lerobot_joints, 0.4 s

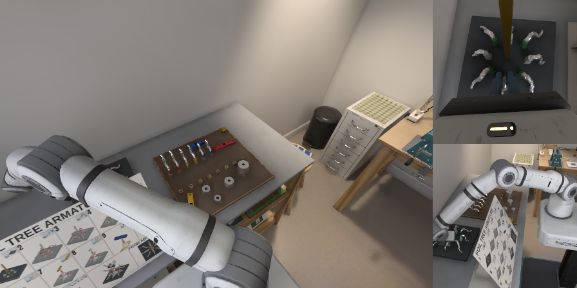R joints -35 64 65 -31 68 -49, 645 273 62, 9 -52 -85, -98 -17 0, 13. Torso joints 529. Base. Camera -10 104 781, 57 -39 -72, -57 -82 0
{"j1.pos": -34.6, "j2.pos": 64.3, "j3.pos": 65.4, "j4.pos": -31.2, "j5.pos": 68.3, "j6.pos": -49.1, "grip.pos": 12, "t1.pos": 528.8, "forward.pos": 0.0, "left.pos": 0.0, "turn_left.pos": 0.0}

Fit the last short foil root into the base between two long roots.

{"j1.pos": -34.6, "j2.pos": 64.9, "j3.pos": 65.1, "j4.pos": -31.2, "j5.pos": 68.0, "j6.pos": -48.9, "grip.pos": 10, "t1.pos": 528.8, "forward.pos": 0.1, "left.pos": 0.0, "turn_left.pos": 0.0}
